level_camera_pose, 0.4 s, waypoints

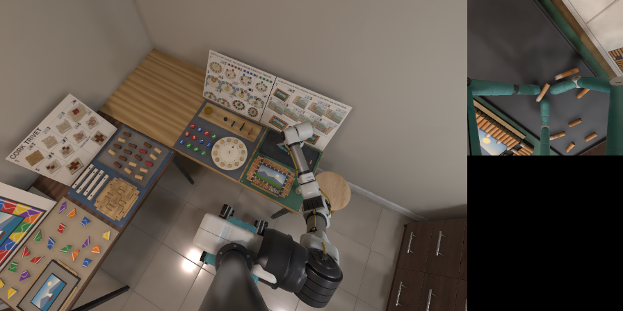R 330 1193 475, 1 100 0, 98 -1 -21, 19, tips 0 -16 167, 14 8 167, -13 8 167. Camera 1178, 0 93 36, 100 0 0
R583798369501600500598499479019t500500500i500500500m500500500

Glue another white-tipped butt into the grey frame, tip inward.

R583798369501600500598499480009t500505500i496498500m504498500
